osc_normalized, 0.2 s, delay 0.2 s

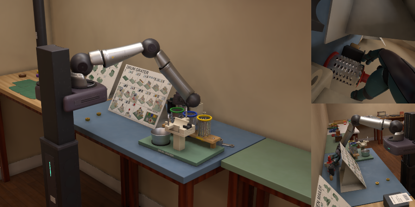R 632 -161 972, 86 39 -34, -41 91 0, 80, tips 15 -1 125, 24 94 126, 7 95 125, -10 40 66, -21 39 59. Base. Camera -1103 -1708 1759, 66 68 -32, 71 -70 0

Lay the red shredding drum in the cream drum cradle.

[-0.002, -0.003, -0.032, 0.000, 0.000, 0.000, -0.67, 0.000, 0.000, 0.000, 0.000, 0.000, 0.000, 0.000, 0.000, 0.000, 0.000, 0.000, 0.000, 0.000, 0.000, 0.000, 0.000, 0.000, 0.000]
